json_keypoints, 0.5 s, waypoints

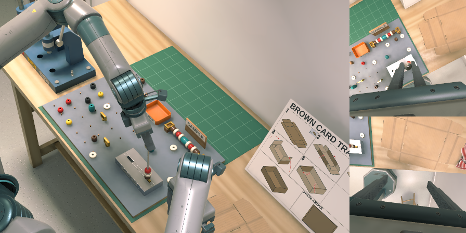R 463 -440 272, 0 0 -100, 0 -100 0, 128. L 552 -109 225, 25 -7 -97, -26 -96 0, 23. Base. Camera -8 -986 1480, 40 54 -74, 84 -54 5
{"right": {"points": [463.6, -439.9, 392.0, 463.3, -365.8, 272.0, 463.3, -513.8, 271.9]}, "left": {"points": [522.6, -100.5, 341.0, 546.7, -129.5, 225.0, 558.1, -87.7, 225.0]}, "base": [0.0, 0.0, 0.000]}

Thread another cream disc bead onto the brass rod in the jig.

{"right": {"points": [463.3, -439.8, 392.0, 463.1, -365.7, 272.1, 463.1, -513.7, 272.0]}, "left": {"points": [523.6, -100.7, 328.9, 550.7, -118.6, 213.0, 556.1, -99.1, 213.0]}, "base": [0.2, -0.1, 0.000]}
